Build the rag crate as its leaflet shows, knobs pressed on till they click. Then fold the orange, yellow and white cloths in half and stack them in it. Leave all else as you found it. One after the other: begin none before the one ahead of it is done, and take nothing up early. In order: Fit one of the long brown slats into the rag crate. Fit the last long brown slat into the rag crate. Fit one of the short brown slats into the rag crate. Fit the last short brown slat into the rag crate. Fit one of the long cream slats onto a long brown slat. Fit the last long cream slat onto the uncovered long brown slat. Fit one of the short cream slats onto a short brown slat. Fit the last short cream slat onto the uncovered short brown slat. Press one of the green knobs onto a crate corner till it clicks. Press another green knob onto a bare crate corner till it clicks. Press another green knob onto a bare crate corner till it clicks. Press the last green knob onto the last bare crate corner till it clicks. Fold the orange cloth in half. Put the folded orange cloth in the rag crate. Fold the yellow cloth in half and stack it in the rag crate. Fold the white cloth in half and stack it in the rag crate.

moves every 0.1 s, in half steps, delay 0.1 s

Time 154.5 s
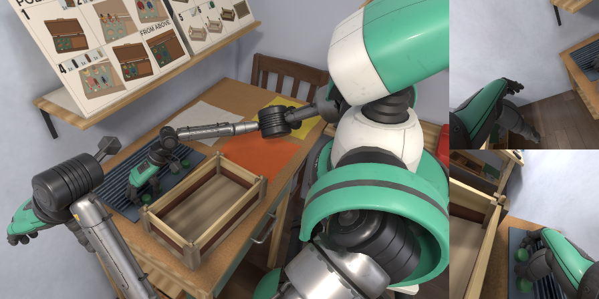C540 R435689413500600500413500451038t515520624i524573625m506574625r490540566l479539560e536640447 L428619328500600500595500468096t515512623i521394624m504394625r487393622l472396602e495630282

Ri500495500
Rt500504500i500495500m500495500
Rt500504500i500495500
Rt500504500i500495500m500495500
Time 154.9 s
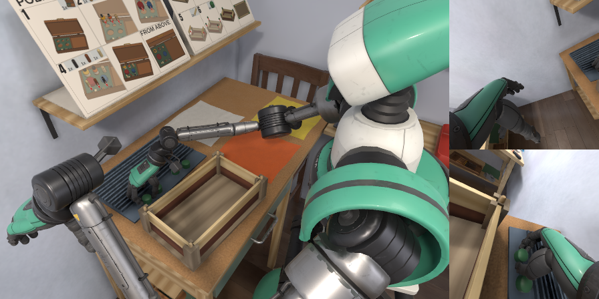C540 R435689413500600500413500451026t515526624i524567626m506567625r490540566l479539560e536640447 L428619328500600500595500468096t515512623i521394624m504394625r487393622l472396602e495630282

Rt500499500i499500500m500495500
Rm500495500
Rt501512497i499493498m500497498r500500499l500500499
Rt502524493i499487497m500494497r500500497l500500497
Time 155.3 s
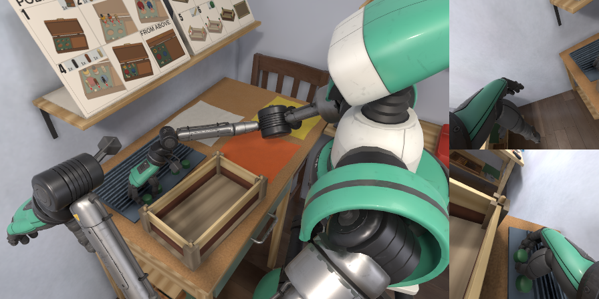C540 R435689413500600500413500451024t515525625i523566626m506562625r490540566l479539560e536640447 L428619328500600500595500468096t515512623i521394624m504394625r487393622l472396602e495630282

Rt502525492i499487496l501500497
Ri498487496m499493497r500500497
Rt503521493i497486496r500500497l501501498
Rl501501498
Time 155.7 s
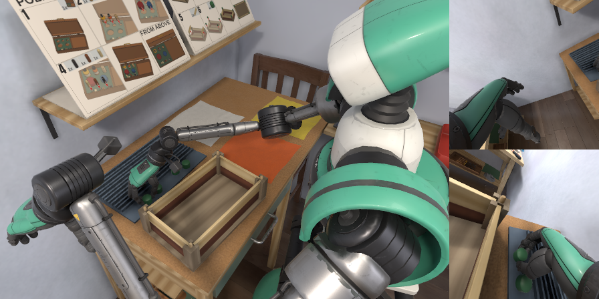C540 R435689413500600500413500451019t514530624i524565626m506562624r490540563l479539557e536640447 L428619328500600500595500468096t515512623i521394624m504394625r487393622l472396602e495630282

Rr500500497l500500498
Rt504521493r500500497l500500498
hold
Rr500501497l500501498
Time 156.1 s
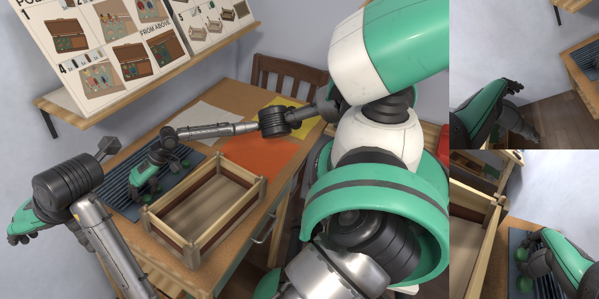C540 R435689413500600500413499451019t514530624i524565626m505562624r490540560l479540554e536640447 L428619328500600500595500468096t515512623i521394624m504394625r487393622l472396602e495630282

hold
Rt502512497i499492498m500496499r500500499
Rt500501500i500499500m500499500r500499501l500499501
Rt500499500i500501500m500501500
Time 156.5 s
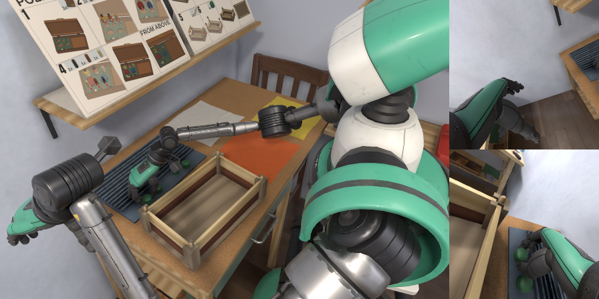C540 R435689413500600500413500451020t514529624i524566626m506562625r490540558l478540552e536640447 L428619328500600500595500468096t515512623i521394624m504394625r487393622l472396602e495630282

Rt500499500i500502500m500502500r500500501
Rt500499500i500503500m500503500
Rt500498500i500503500m500503500
Rt501496500i500506500m500505500r500500502l501500502
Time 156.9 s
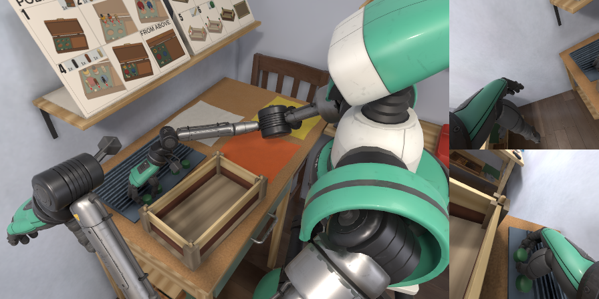C540 R435689413500600500413500451025t514526624i524568626m506565625r490540559l478540553e536640447 L428619328500600500595500468096t515512623i521394624m504394625r487393622l472396602e495630282

Rm500505501r500499503l501499502
Ri500504500r500501504l501498503
Ri500502499m501502500r500501504
Rl500500502
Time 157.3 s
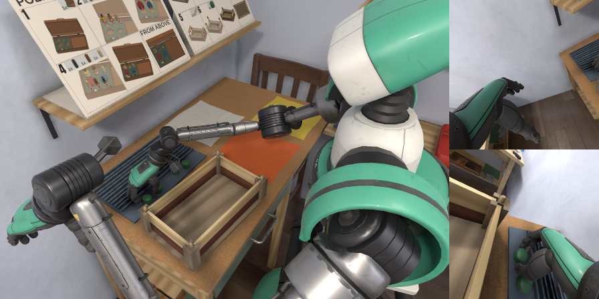C540 R435689413500600500413500451033t515523624i524572626m506570625r490540563l479538556e536640447 L428619328500600500595500468096t515512623i521394624m504394625r487393622l472396602e495630282

Ri500499500
R502500498i500498500m500501500r500500502l500500501
R503500496l500500501
R505500497l500500501
hold
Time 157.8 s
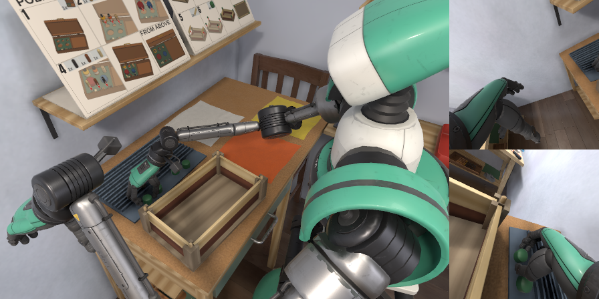C540 R435689412500600500413500451033t515523624i524571625m506571625r490540566l479538558e537640447 L428619328500600500595500468096t515512623i521394624m504394625r487393622l472396602e495630282

Rl500501501
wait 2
Rt500505500i500496500m500496500
hold
Ri500496500m500496500
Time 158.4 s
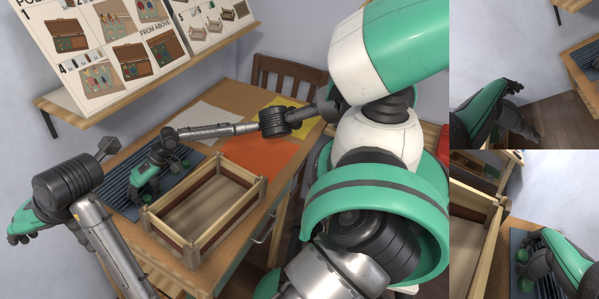C540 R435689412500600500413500451030t515524624i524569625m506569625r490541566l479539559e537640447 L428619328500600500595500468096t515512623i521394624m504394625r487393622l472396602e495630282

Rt500504500i500496500m500496500
Rt500505499i500498500m500498500
Rt502520494i499492498m500492497r500500498l500500499
Rt504534486i498485495m499486493r500500497l501500497
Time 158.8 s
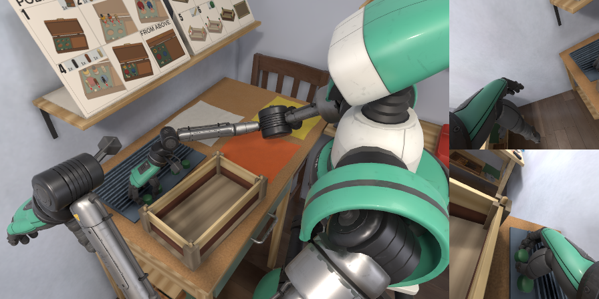C540 R435689412500600500413500451023t515529624i524566625m506565625r490541566l478539559e537640447 L428619328500600500595500468096t515512623i521394624m504394625r487393622l472396602e495630282

Rt504534485i497483494m499484493
Rt503528489i498484495m499486494r500500497l501501497
Rt502521493i498487496m500489496r499500497l501501498
Rt502520493i498488496m500490496l500500498
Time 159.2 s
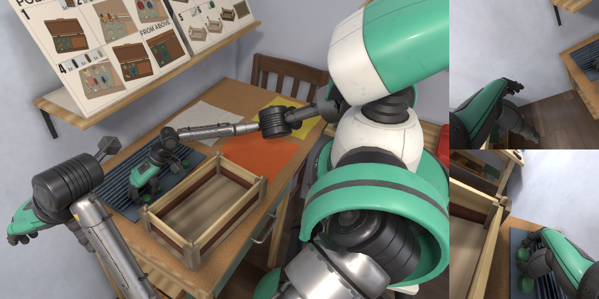C540 R435689412500600500413500451020t515530624i524566625m506564624r490541562l479540555e537640447 L428619328500600500595500468096t515512623i521394624m504394625r487393622l472396602e495630282

Rt502518494i498489497m500491497r500500497l500500498
Rt502517495i499490497m500492497l500500498
R500498500t501516495r500501497l500501498
Rt501515496m500493498l500501498
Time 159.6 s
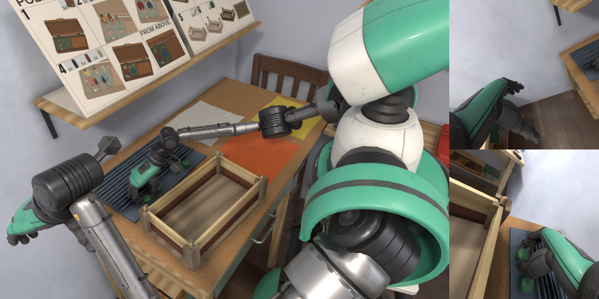C540 R435689412500600500413500451021t515530624i524566625m506565625r490541559l479540553e537640447 L428619328500600500595500468096t515512623i521394624m504394625r487393622l472396602e495630282

Ri498491498r500501498
Rr500501498l500501499
R500496500i498492498l500501499
R500494500t502515496r499501499
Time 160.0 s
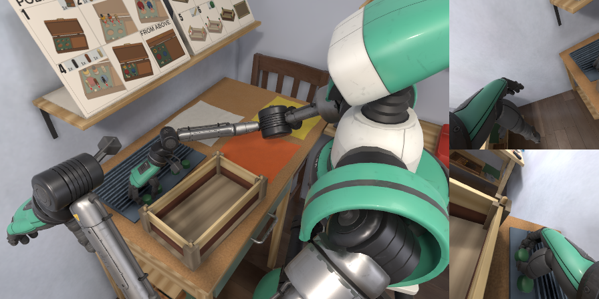C540 R435689412500600500413500451021t515529624i524566625m506565625r490542556l478541551e537640447 L428619328500600500595500468096t515512623i521394624m504394625r487393622l472396602e495630282

R500490500t502514496m500494498r499501499
R500488500t502513497i499492498
R500488500i499493498
R500490500t501512497m500495498
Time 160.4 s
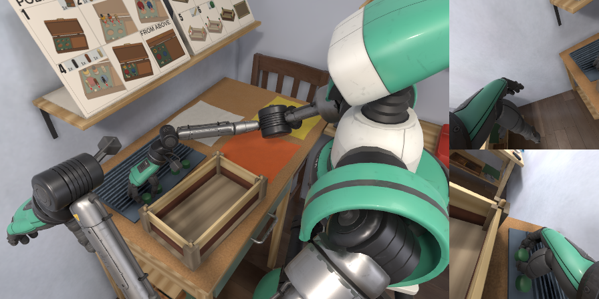C540 R435687412500600500413500451021t515529624i524566625m506565625r490543556l478542551e537640448 L428619328500600500595500468096t515512623i521394624m504394625r487393622l472396602e495630282

R500492500
hold
hold
hold
R502494500
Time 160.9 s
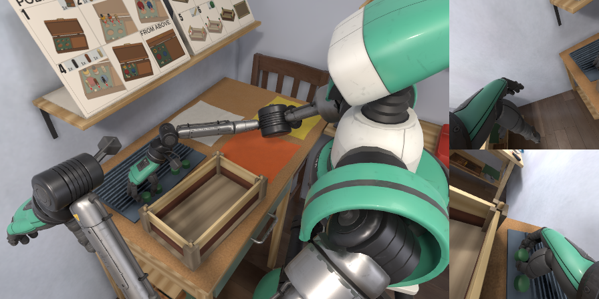C540 R435686412500600500413500451022t515529624i524566625m506565625r490543556l478542551e537640448 L428619328500600500595500468096t515512623i521394624m504394625r487393622l472396602e495630282

R502488500
R500480500
R500472500
R500464500
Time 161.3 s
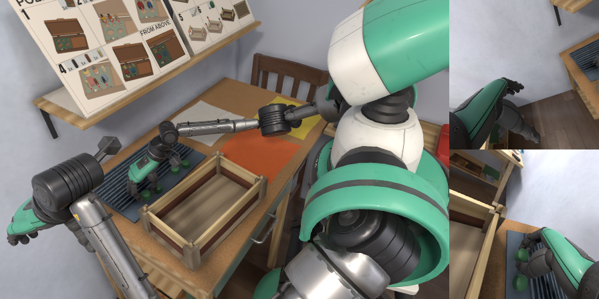C540 R435682412500600500413500451022t515529624i524566625m506565625r490543556l478542551e536639449 L428619328500600500595500468096t515512623i521394624m504394625r487393622l472396602e495630282

R500458500
R501452494
R504448488
R505446479
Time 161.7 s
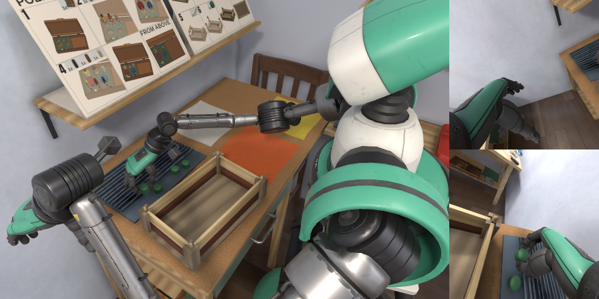C540 R436673411499600500413499451022t515529624i524566625m506565625r490543556l478542551e535637450 L428619328500600500595500468096t515512623i521394624m504394625r487393622l472396602e495630282

R507446467498502498500
R512450453496502497500
R514456448496502497500
R515466446498504500500
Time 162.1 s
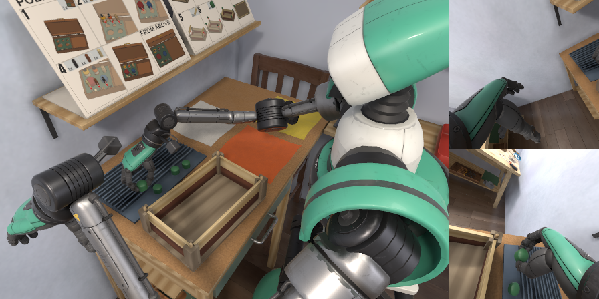C540 R438663403501600498412500452022t515529624i524566625m506565625r490543556l478542551e533635449 L428619328500600500595500468096t515512623i521394624m504394625r487393622l472396602e495630282

R515476444498504500500
R517490446498504498500e494500487
R516498450500504498500
R513504459500504500500
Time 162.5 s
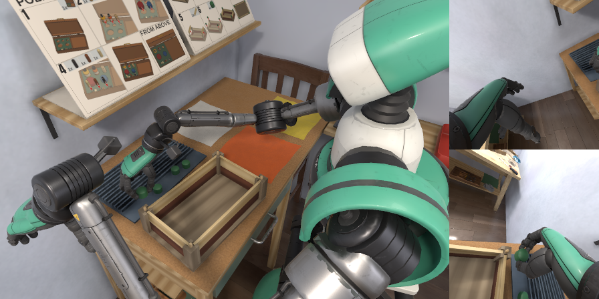C540 R441660392501600498411500455022t515529624i524566625m506565625r490543556l478542551e532635446 L428619328500600500595500468096t515512623i521394624m504394625r487393622l472396602e495630282

R509508467
R505512481
R504514488
R503514496
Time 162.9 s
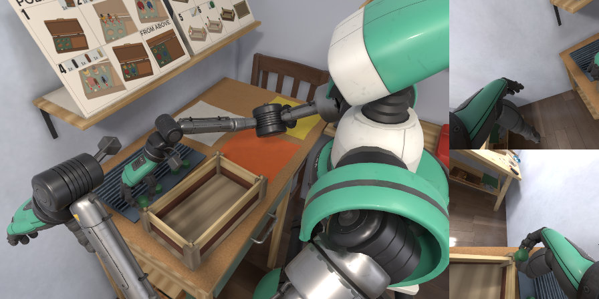C540 R442663387501600497410500456022t515529624i524566625m506565625r490543556l478542551e532637444 L428619328500600500595500468096t515512623i521394624m504394625r487393622l472396602e495630282

R500510500
hold
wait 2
R502502500
R502504500
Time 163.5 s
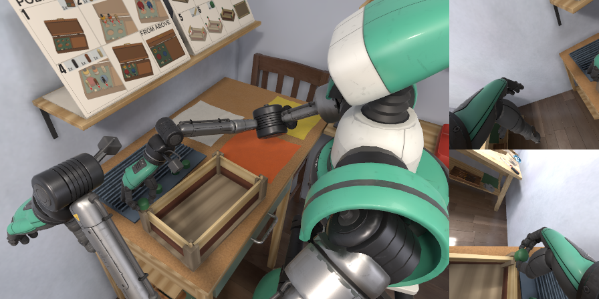C540 R442664387501600497410500456022t515529624i524566625m506565625r490543556l478542551e532637444 L428619328500600500595500468096t515512623i521394624m504394625r487393622l472396602e495630282

R502504500t500512496
R500504500
R500506500
R500506500t501514496i499492498m500494498
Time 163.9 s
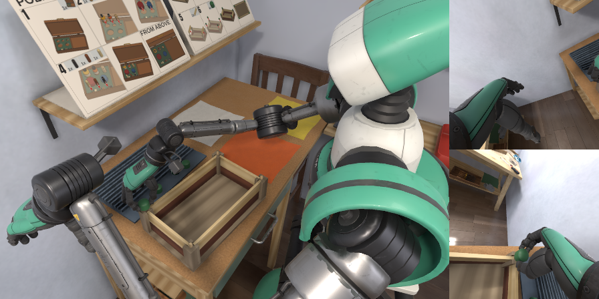C540 R442665387501600497410500456021t514529624i524566625m506565625r490543556l478542551e533638444 L428619328500600500595500468096t515512623i521394624m504394625r487393622l472396602e495630282

R500506500t501517495i499491497m500493497
R500506500t501518495i499490497
R502506500
R502504500t502518495
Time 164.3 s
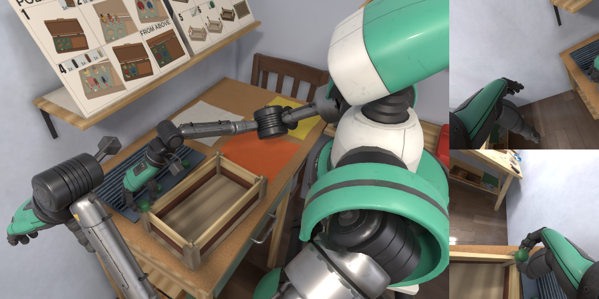C540 R442667387501600497410500456021t514529624i524565625m506565625r490543556l478542551e533638444 L428619328500600500595500468096t515512623i521394624m504394625r487393622l472396602e495630282

R500504500
R500506500
R500506500t503516495i498491497
hold
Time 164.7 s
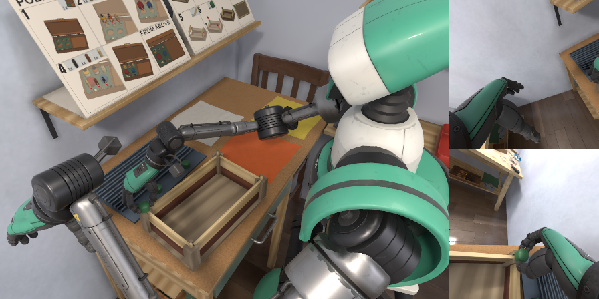C540 R442668387501600497410499456021t514529624i524565625m506565625r490543556l478542551e533639444 L428619328500600500595500468096t515512623i521394624m504394625r487393622l472396602e495630282

hold
R502504500t503522493i498488497m499491497
R502506500t503526491i498486496m499489496
Rt503526490
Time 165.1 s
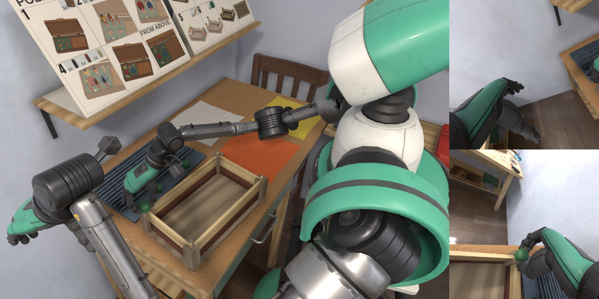C540 R442668387501600497410499456021t515529624i524566625m506564624r490543556l478542551e533639444 L428619328500600500595500468096t515512623i521394624m504394625r487393622l472396602e495630282

R500508500t503525491
R500510500t503524491
hold
Rt503522492i498487496m500491497
R500510500t502521493
Ri498488496
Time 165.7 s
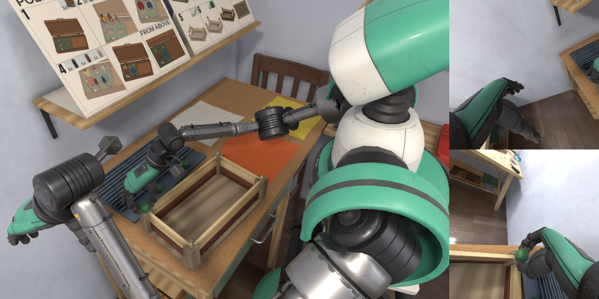C540 R442668387500600497410499456020t515530624i523566625m506564624r490543556l478542551e533639444 L428619328500600500595500468096t515512623i521394624m504394625r487393622l472396602e495630282

Rt502520493m500492497
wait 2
R502512500t503524492i499487496m500491497
R502514500t503526491i499486496m500490496
hold
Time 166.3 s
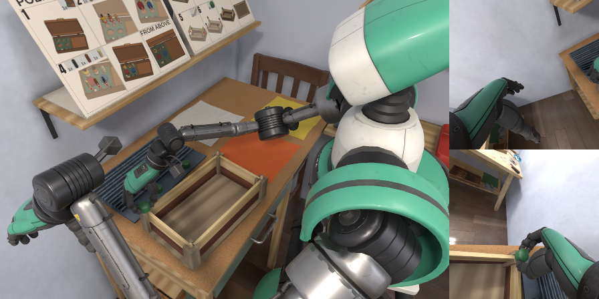C540 R442668387500600497410499456020t514530624i524565625m506564624r490543556l478542551e534639444 L428619328500600500595500468096t515512623i521394624m504394625r487393622l472396602e495630282

R500514500
R502516500
hold
Rt503524492i498488496m500491497
hold
Rt503523492m500492497
R502514500m500492498
R502512500
R502508500t503525491i497487496
R502504500
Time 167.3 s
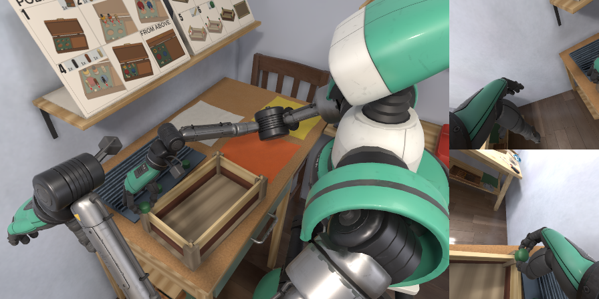C540 R442668387500600497410499456020t515529624i524565625m506564624r490543556l478542551e534639444 L428619328500600500595500468096t515512623i521394624m504394625r487393622l472396602e495630282

R500502500t503524492
R500498500
R502496500
Rt503522492i499488496
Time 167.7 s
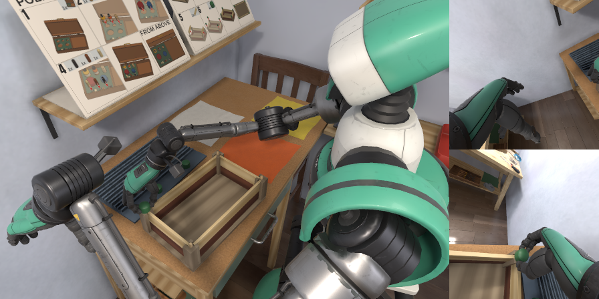C540 R442668387501600497410499456020t515530624i523566625m506564625r490543556l478542551e533639444 L428619328500600500595500468096t515512623i521394624m504394625r487393622l472396602e495630282

R500496500t502515496i499491497m500495498r500501500
Rt502514496
hold
Rt502516495
Rt502519494i498489497m500493498
Rt503522492i498487496m500492497
R502500500t503523492m500491497
R502502500
R502506500t503522493
R500510500t502515496i499491498m500495499
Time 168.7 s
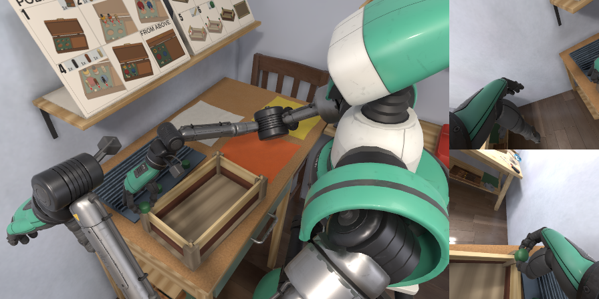C540 R442668387500600497410499456020t515530624i524566625m506564625r490543556l478542551e534639444 L428619328500600500595500468096t515512623i521394624m504394625r487393622l472396602e495630282

R502512500t502516495m500495498
R502516500t502518494i498490497m500494498
R502518500t503520494i498489497
R502520500t503522493i498488496m499492498
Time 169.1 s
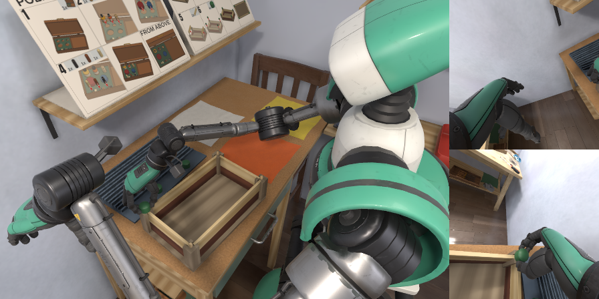C540 R442668387500600497410498456021t515529624i524565625m506564624r490543556l478542551e534639444 L428619328500600500595500468096t515512623i521394624m504394625r487393622l472396602e495630282

R502522500t503526490i498486495m499491497
Rt504527490
Rt504528489i498486495m500490497
Rt505530489i498485495
Rt505529489
hold
Rt505527490i498486496m500491498
R502516502
R502510500t504526491i498487496m500492498
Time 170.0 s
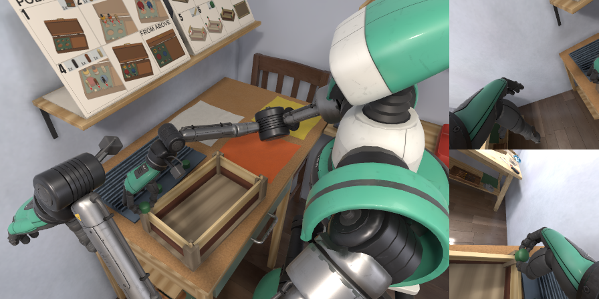C540 R442668387499600497410498456020t514529624i523565625m506563624r490543556l478542551e534639444 L428619328500600500595500468096t515512623i521394624m504394625r487393622l472396602e495630282

R502504500t504525491
R502500500t503521493i498489496m500494498
Rt503520494m500494499
R502500500
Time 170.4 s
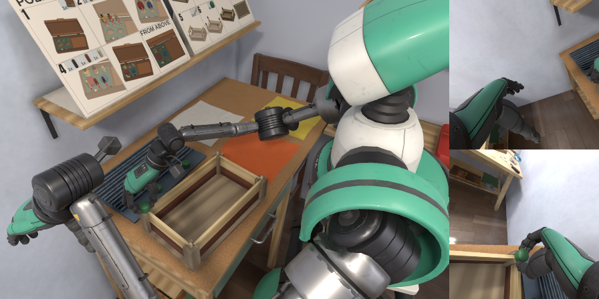C540 R442668387500600497410499456021t514529624i523565625m506564624r490543556l478542551e534639444 L428619328500600500595500468096t515512623i521394624m504394625r487393622l472396602e495630282

Rt503515496i499491498m500496500
Rm500496499
Rt502511497i499493498m500497499
Rt500504499i499497499m500499500
Rt500499500i500500499m500501500
Rt500499500i500501500m500501500
Rt500499500i500502500m500502500
R500500500t500498500i500502500m500503500
Rt500493500i500506500m500506501r500499501l500499501
Rt500493500i500507500m500509501r500500503
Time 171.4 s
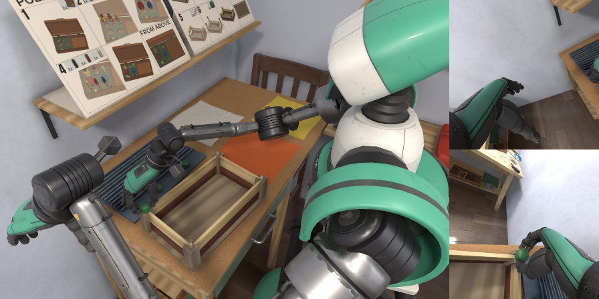C540 R443668387501600497410500456029t514525624i524570625m506567624r490543556l478542551e533639443 L428619328500600500595500468096t515512623i521394624m504394625r487393622l472396602e495630282

Ri500505500m500509501r500499505l501498505
Rt501498500i500500501m500508501r500497505l501499504
Ri500499500m500502500r500498506l500500504
Rm500498500l500499504
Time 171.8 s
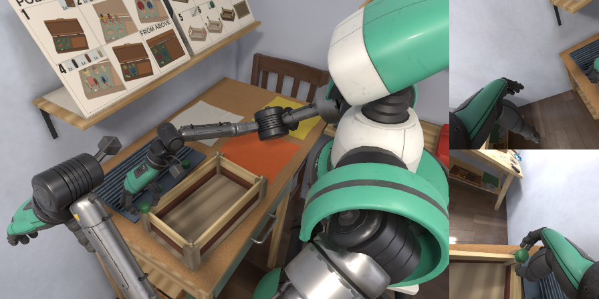C540 R442668387501600497410500456040t515520624i524574626m506577625r490540562l478540556e533639443 L428619328500600500595500468096t515512623i521394624m504394625r487393622l472396602e495630282

Rr500500502l501499504
Rr500500502
hold
hold
R500494500
